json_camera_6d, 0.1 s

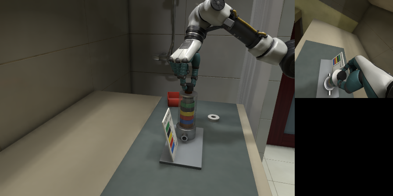R 129 -43 674, 9 95 29, -72 26 -65, 16, tips 16 26 125, 16 69 126, 6 45 63, -10 43 56, -22 42 51. Base. Camera 410, -1 -93 -37
{"arm": {"position": [0.129, -0.043, 0.674], "rotation": [0.691, 0.147, -0.708, -0.717, 0.265, -0.645], "gripper": 0.016, "thumb": [0.016, 0.026, 0.125], "index": [0.016, 0.069, 0.126], "middle": [0.006, 0.045, 0.063], "ring": [-0.010, 0.043, 0.056], "little": [-0.022, 0.042, 0.051]}, "base": [0.000, 0.000, 0.000]}

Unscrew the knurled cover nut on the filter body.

{"arm": {"position": [0.130, -0.042, 0.674], "rotation": [0.292, 0.234, -0.927, -0.955, 0.120, -0.271], "gripper": 0.023, "thumb": [0.016, 0.020, 0.125], "index": [0.016, 0.075, 0.126], "middle": [0.006, 0.044, 0.067], "ring": [-0.010, 0.041, 0.058], "little": [-0.022, 0.041, 0.052]}, "base": [0.000, 0.000, 0.000]}
